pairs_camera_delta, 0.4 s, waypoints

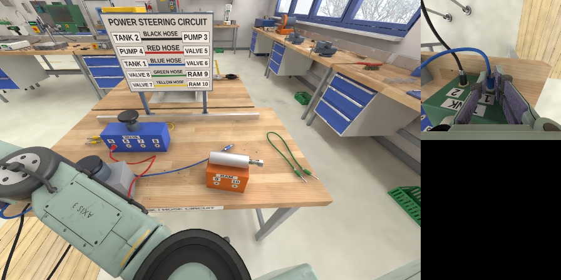R -642 190 443, 21 66 73, -98 19 10, 14. Base. Head -16 44. Camera 500, 0 -72 -69

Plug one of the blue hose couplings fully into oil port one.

position x=+0 y=-4 z=+6 rotation rx=+0.6 ry=+0.1 rz=+0.2 grip=-14 | base forward=+0 left=+0 turn_left=+0.0
